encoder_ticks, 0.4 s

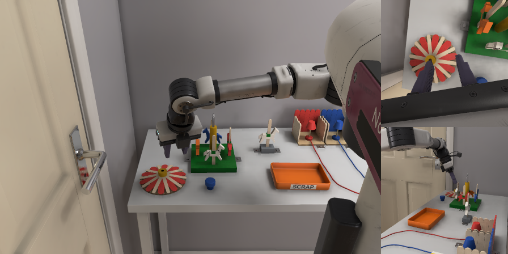R joints -10 101 -94 100 -103 79 78, 576 495 900, 34 23 -91, 56 -83 0, 41. Torso joints 583. Camera -132 267 1383, 85 22 -48, 24 -97 -2
1940,3202,982,3186,877,2946,2937,41,583

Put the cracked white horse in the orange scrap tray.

2049,3250,1025,3260,930,3022,3066,29,583
